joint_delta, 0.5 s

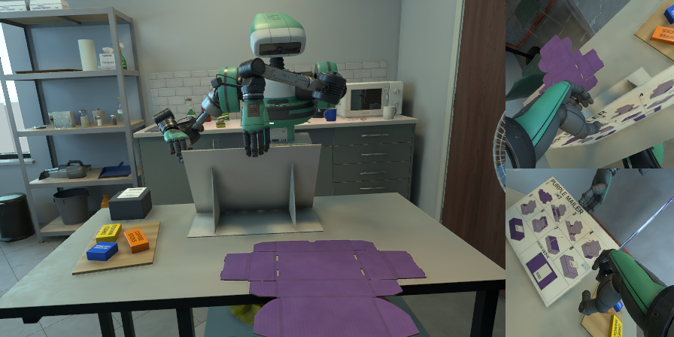R joints -22 42 34 128 82 -63 -31, 400 -318 193, 28 20 -94, 77 54 34, 30, tips 16 16 107, 16 77 108, 6 44 74, -10 40 66, -21 39 60. L joints 92 -3 -71 53 70 -100 57, 531 -81 270, -49 -3 -87, -87 -8 49, 40, tips 15 -19 124, 21 -74 125, 4 -75 125, -12 -73 122, -28 -76 109. Torso joints 284. Base. Camera 1494 6 456, -96 -8 -25, -8 100 -5

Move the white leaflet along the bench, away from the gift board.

Rt500500500i500500500m500500500r500500499l501500500 L470539463588514524555484t500493500i500510500m500510500r500510500l500510500 B500500500
